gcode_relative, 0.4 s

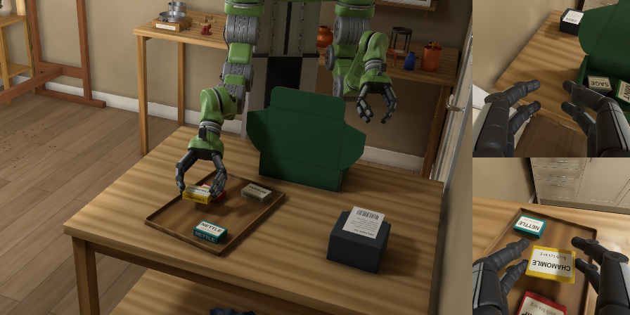R 772 -414 72, 73 -24 -64, -31 -95 0, 59, tips 18 -38 146, 18 37 147, -18 42 146, -18 -42 147. L 540 140 162, 75 -13 -65, -17 -98 0, 31, tips 18 23 147, 18 -24 147, -18 -24 147, -18 24 147. Base. Camera 1992 -539 808, -87 16 -46, 15 99 5

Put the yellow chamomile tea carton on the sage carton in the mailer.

T1 G91 G1 X-71.4 Y23.6 Z28.3 A0.3 B-0.3 C11.2 S63.0
T1 M100 (middle) 0.0 -2.1 0.7
T1 M100 (ring) 0.0 1.9 0.1
T2 G91 G1 X0.0 Y0.0 Z0.0 A0.0 B0.0 C0.0 S31.3
